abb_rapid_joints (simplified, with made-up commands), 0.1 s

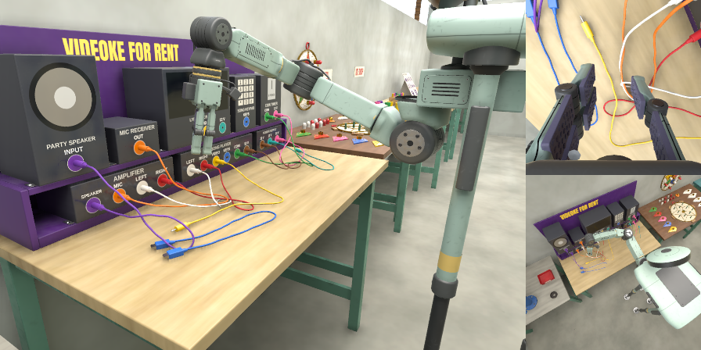R joints 8 111 -74 87 106 -98 27, 649 358 184, 9 13 -99, 83 -55 0, 38. Torso joints 561. Base. Camera 102 976 369, 49 -82 -31, -86 -52 1
MoveAbsJ [8.0,111.0,-74.4,86.7,106.3,-97.7,27.1], v10, fine, tool0;
g_MoveTo 37.8;
Set_torso [560.6];
Set_base [0.0,0.0,0.0];

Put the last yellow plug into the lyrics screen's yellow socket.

MoveAbsJ [2.9,107.2,-75.5,87.4,104.1,-95.8,16.4], v400, fine, tool0;
Set_base [0.1,0.0,0.0];
